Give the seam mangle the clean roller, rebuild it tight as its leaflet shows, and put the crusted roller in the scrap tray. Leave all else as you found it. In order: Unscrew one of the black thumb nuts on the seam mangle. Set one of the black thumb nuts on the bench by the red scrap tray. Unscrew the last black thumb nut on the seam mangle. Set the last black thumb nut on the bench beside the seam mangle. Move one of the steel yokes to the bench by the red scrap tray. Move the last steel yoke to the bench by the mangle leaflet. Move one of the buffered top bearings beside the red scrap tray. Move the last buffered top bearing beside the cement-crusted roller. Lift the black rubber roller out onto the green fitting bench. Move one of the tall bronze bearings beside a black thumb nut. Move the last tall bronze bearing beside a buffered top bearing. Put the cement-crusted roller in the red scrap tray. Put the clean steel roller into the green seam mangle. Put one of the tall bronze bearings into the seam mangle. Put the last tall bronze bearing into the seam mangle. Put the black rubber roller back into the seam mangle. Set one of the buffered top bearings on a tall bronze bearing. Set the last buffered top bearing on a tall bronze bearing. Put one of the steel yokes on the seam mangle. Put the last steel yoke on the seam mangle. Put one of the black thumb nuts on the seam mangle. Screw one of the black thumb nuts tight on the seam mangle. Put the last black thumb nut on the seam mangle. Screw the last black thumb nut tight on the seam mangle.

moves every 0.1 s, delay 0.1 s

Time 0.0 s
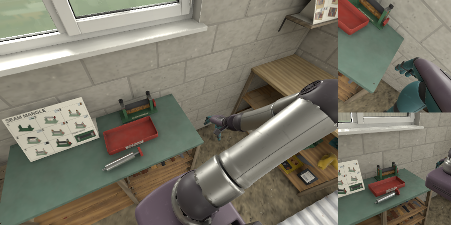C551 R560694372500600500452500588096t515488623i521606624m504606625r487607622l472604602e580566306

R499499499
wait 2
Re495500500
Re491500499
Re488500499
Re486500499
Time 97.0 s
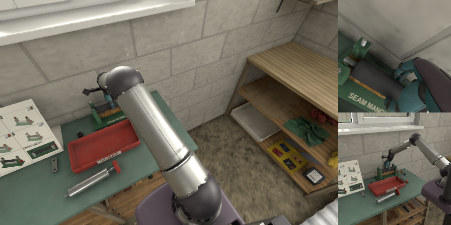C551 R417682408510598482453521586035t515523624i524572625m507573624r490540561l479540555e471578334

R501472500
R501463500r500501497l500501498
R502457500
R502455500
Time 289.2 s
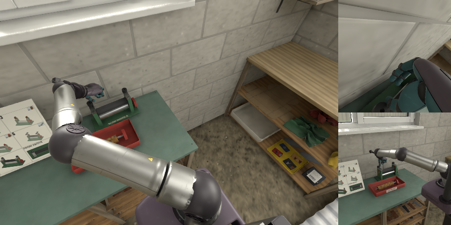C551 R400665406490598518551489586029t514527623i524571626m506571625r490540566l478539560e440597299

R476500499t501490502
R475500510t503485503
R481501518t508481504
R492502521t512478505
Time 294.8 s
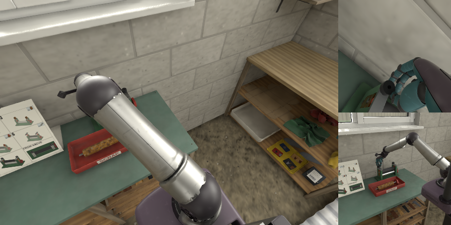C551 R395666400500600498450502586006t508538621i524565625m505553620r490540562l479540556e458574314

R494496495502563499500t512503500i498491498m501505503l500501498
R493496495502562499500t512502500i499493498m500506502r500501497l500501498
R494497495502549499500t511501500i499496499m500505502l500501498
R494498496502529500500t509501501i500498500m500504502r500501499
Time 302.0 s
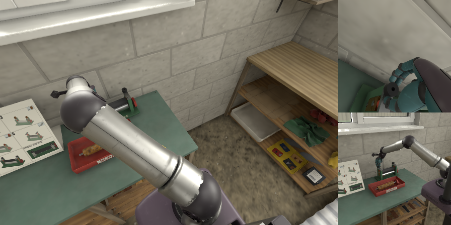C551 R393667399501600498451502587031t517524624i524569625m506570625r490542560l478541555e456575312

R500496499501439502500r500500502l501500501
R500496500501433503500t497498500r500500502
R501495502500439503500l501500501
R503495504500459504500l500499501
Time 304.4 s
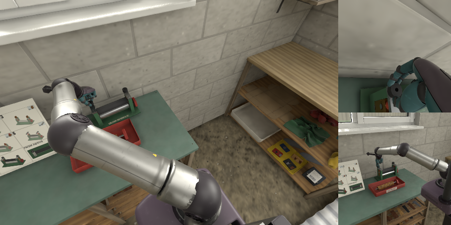C551 R392666398498600499512502599016t505532622i524557623m507570627r490540560l479540554e444591301

Rt499501500i499505501m498489496l500501498
Rt496507498i499500500m498486495r500501498
R505500498t494518494i499492498m499486494
Rt495527489i499488496m500484492r500502499
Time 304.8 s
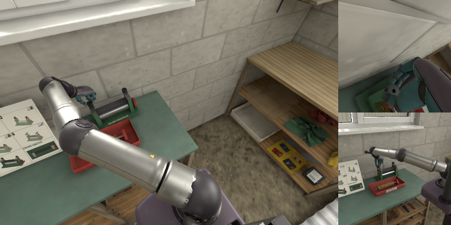C551 R392665399499600500546500589018t523531624i523563624m505565625r490541557l478541552e442601306

Rt494527489
Rt496514496i499495498m500492497r499500500
R504500498500499499500t500499500i499501500m499500500r500499500
R504500498500490499500t500497500i499503500m499502500
R504500498500474499500t500495500i500504500m500504500e499477480
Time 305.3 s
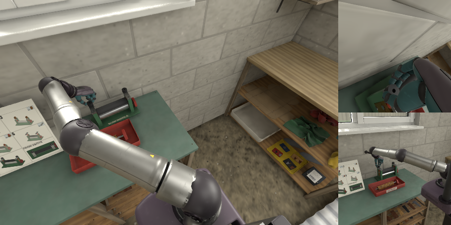C551 R393666399499600500546500589018t524531624i523563624m505565625r490542556l478541551e442602306

R503500498499460500500t499496500i500504500e503465478
R502499499500452500500m500503500
R502499499500450500500
R502500499501449500500t498499500i500499500r500499502l500499501
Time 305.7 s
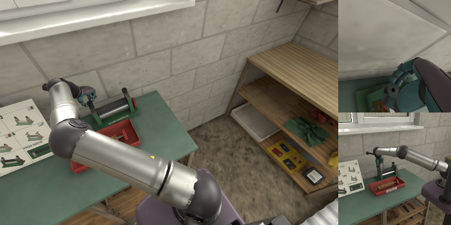C551 R393666399500600499511501599027t524526624i522568624m505569625r490542556l478541551e443592301

R502499499501457500500t497499500i501500500l500499502
R501498499501473501500t495498501i501501501m501501501r500499506l500499503
Rt495498501i501502501
Rm501500500
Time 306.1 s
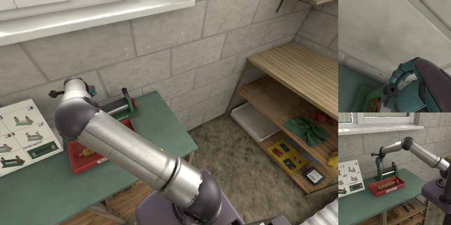C551 R393666399500600500462500593029t521525624i523568625m505569625r490541559l478540553e451578307

R501499499500499500500t498500500r500500502l500500502
Rt498500500r500500502l500500503
Rt498506500i500495500m500495500r500500504l501499505
R502499500500501500500
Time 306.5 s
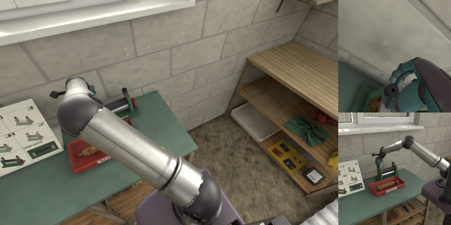C551 R393666398500600500459500591031t517524625i524569625m506569625r490541563l478540556e452577308

R502499500500503500500i500495500m500495500
R501499500500507500500t500509498i500497499m500497499
R501499500500514500500t502527490i498488496m500489495r500500497l500500498
R501500499500530500500t504541480i497481492m499483491l501500497
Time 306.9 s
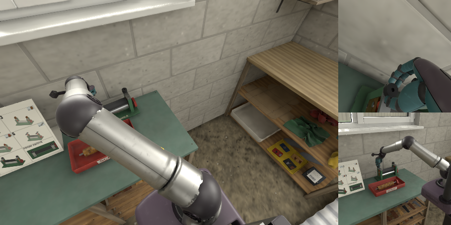C551 R393666399500600500462500593024t516526625i524565626m506565625r490541566l479539560e451578307

R501499500501546500500t505538482i497483493m499484492
R501498501501557500500t507538483i497482493m499483492r500500497l501501497
R503498501501559499500t509536484i498484494
R505498500501544499500t511534486i498486496m499481492r500500497l500500498
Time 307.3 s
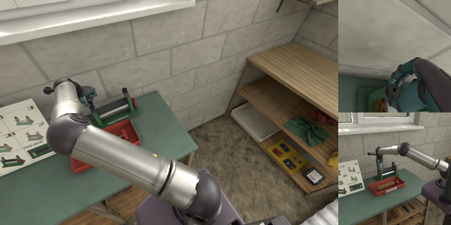C551 R392666399500600499504501600019t510530623i523562624m506566625r490541563l479539557e443590301

R506498499501525499500t515530488i498491497m499484494r500500497l500500498
Rt518526491i498495499m498485495l500500498
Rt519520494i499498499m499487496r499500497l500501498
Rt518515496i499499499m499489496l500501498
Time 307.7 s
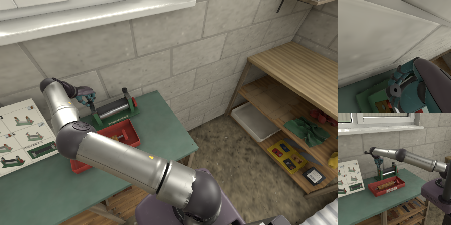C551 R392666398500600500540500592018t505531623i524559624m507568626r491540559l479540554e441601304

Rt514511498i498499500m500491497r500501498
Rt505506499i499498499m499495498r500501500
Rt497501500i499498500m499500500r500500501l500499501
Rt491498499i500500499m500502500
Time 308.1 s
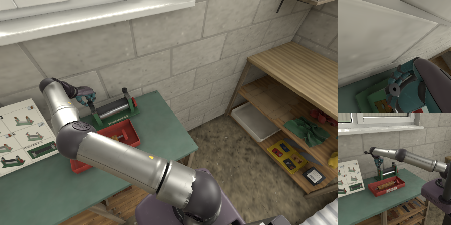C551 R392666398500600500541500591020t517531624i525562625m506568626r490541557l479541552e441601304

R506499500500500500500t492496499i500503500m500504500
R508496500500499500500t496490499i500511500m500510499r500500502l501500502
R510489499500497500500t502486500i499516500l501500503
R517484497499490500500t505489500i499513500m500504499l501499503
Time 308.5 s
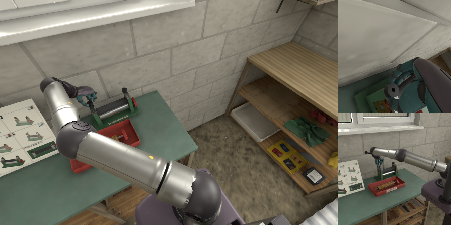C551 R393666399500600500541500591030t509525623i525566625m506573626r490541559l478540553e441600304

R529483494499480500500t505496501i499505500r500500502l500498503
R542484492499471501500
R552485489499464501500r500500502l500500502
R559485488499460501500t501501500r500500502
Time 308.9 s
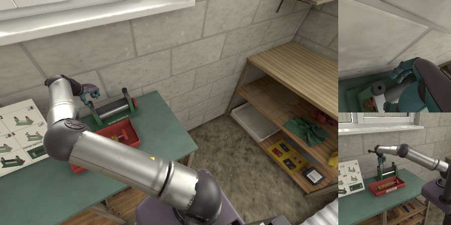C551 R401661397500600499523501597047t514515624i524577625m506578625r490540562l479538557e444587297

R562486487499458501500t501501500r500500502
R562486487499457501500r500500502l500500501
R559484487499457500500r500500502l500500501e591437537
R557483487500458500500r500500502e592452536
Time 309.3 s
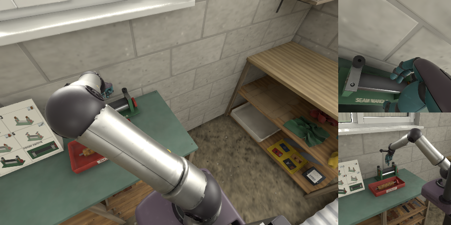C551 R420656394499600497476503597046t515516624i524577625m506577625r490540564l479538558e463560300

R555482488500459500500e586466530
R555483489499460500500e579477525
R554483490499461501500e569485519
R552484490499462501500e558491515
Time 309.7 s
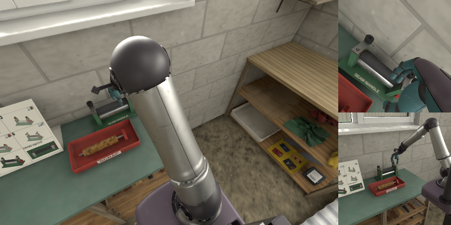C551 R439651390502600496434504575046t515517624i524577625m506577625r490540566l478538559e492546310

R544486492499468501500
R533490494498475501500
R520494496498485501500
hold
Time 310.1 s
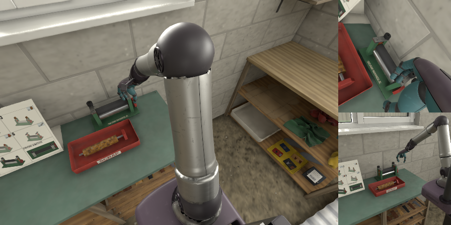C551 R453647387503600497411504545046t515517624i524577625m506577625r490540566l478538559e508543314

R505499499499497500500
R502499499
hold
hold
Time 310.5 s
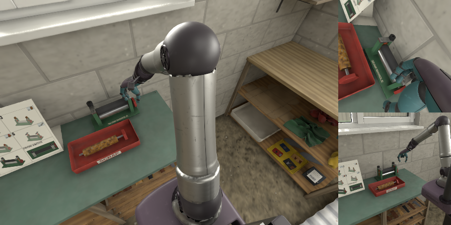C551 R456646387503600496408504538046t515517624i524577625m506577625r490540566l478538559e510543314

hold
hold
hold
hold
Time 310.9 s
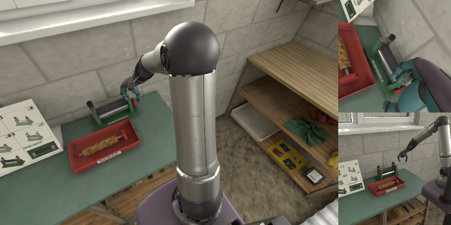C551 R456646387503600496408504538046t515517624i524577625m506577625r490540566l478538559e510543315

hold
hold
hold
hold
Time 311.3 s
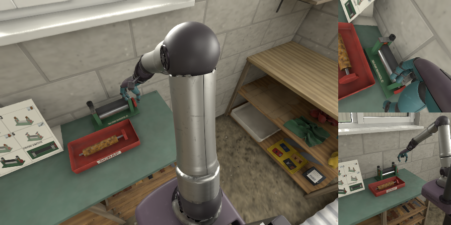C551 R456646387503600496408504538046t515517624i524577625m506577625r490540566l478538559e510543315

done
